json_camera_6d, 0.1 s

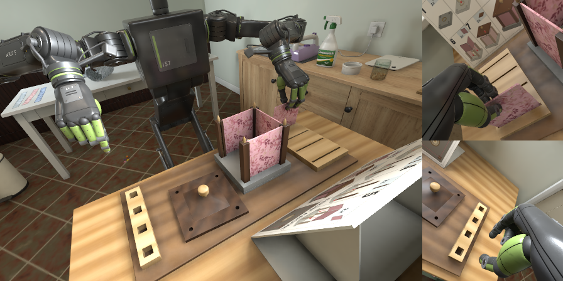R -244 4 467, 13 80 59, 46 48 -75, 17, tips 15 24 125, 15 69 125, 6 43 74, -10 40 66, -22 39 60. L 247 -113 659, 12 80 59, -45 -48 75, 0, tips 16 -41 124, 22 -55 123, 3 -55 122, -10 -40 66, -21 -39 59. Base. Camera 1277, -12 -80 -59
{"right": {"position": [-0.244, 0.004, 0.467], "rotation": [0.881, -0.362, 0.304, 0.456, 0.480, -0.750], "gripper": 0.017, "thumb": [0.015, 0.024, 0.125], "index": [0.015, 0.069, 0.125], "middle": [0.006, 0.043, 0.074], "ring": [-0.010, 0.040, 0.066], "little": [-0.022, 0.039, 0.060]}, "left": {"position": [0.247, -0.113, 0.659], "rotation": [-0.882, 0.359, -0.305, -0.455, -0.481, 0.749], "gripper": 0.000, "thumb": [0.016, -0.041, 0.124], "index": [0.022, -0.055, 0.123], "middle": [0.003, -0.055, 0.122], "ring": [-0.010, -0.040, 0.066], "little": [-0.021, -0.039, 0.059]}, "base": [0.000, 0.000, 0.000]}

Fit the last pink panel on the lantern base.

{"right": {"position": [-0.244, 0.005, 0.467], "rotation": [0.881, -0.362, 0.304, 0.456, 0.480, -0.750], "gripper": 0.017, "thumb": [0.015, 0.025, 0.125], "index": [0.015, 0.069, 0.125], "middle": [0.006, 0.043, 0.073], "ring": [-0.010, 0.040, 0.066], "little": [-0.021, 0.039, 0.060]}, "left": {"position": [0.247, -0.117, 0.656], "rotation": [-0.882, 0.360, -0.306, -0.456, -0.481, 0.749], "gripper": 0.000, "thumb": [0.017, -0.051, 0.120], "index": [0.021, -0.049, 0.120], "middle": [0.004, -0.049, 0.119], "ring": [-0.010, -0.040, 0.067], "little": [-0.021, -0.039, 0.059]}, "base": [0.000, 0.000, 0.000]}
